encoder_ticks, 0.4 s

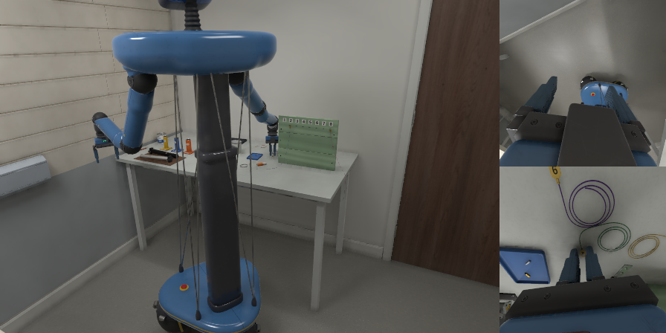R joints 53 48 22 -5 -84 162, 381 -649 15, -21 15 -97, -56 -83 0, 16. L joints 15 25 86 0 -111 -15, 560 349 133, 0 0 -100, 0 -100 0, 94. Torso joints 704. Base. Camera -1305 552 716, 80 -48 -36, -52 -85 -2
2654,2595,2301,1994,1088,3889,16,2224,2337,3025,2048,782,1872,94,704,0,0,2048

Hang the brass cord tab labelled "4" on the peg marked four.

2653,2588,2320,1991,1078,3829,16,2224,2337,3025,2048,782,1872,94,704,0,0,2048
